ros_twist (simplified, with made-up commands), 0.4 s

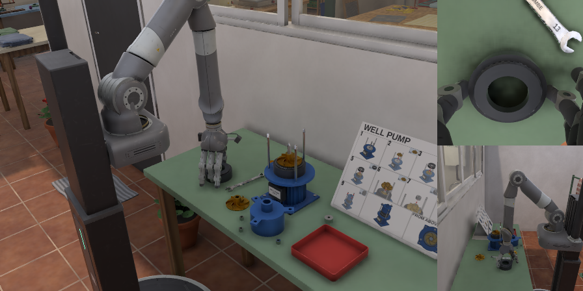R 393 53 32, 0 0 -100, -77 -64 0, 105, tips 0 -68 176, 30 94 176, 0 60 179, -30 94 176. Camera -330 -1245 891, 44 78 -45, 85 -53 -8

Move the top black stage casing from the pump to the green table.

twist: {linear: {x: 0.000, y: 0.000, z: 0.000}, angular: {x: 0.00, y: 0.01, z: 0.00}}
gripper: {position: 0.122}
thumb: {thumb_x: 0.000, thumb_y: -0.023, thumb_z: 0.001}
index: {index_x: 0.000, index_y: 0.033, index_z: -0.017}
middle: {middle_x: 0.000, middle_y: 0.030, middle_z: -0.002}
ring: {ring_x: 0.000, ring_y: 0.031, ring_z: -0.017}
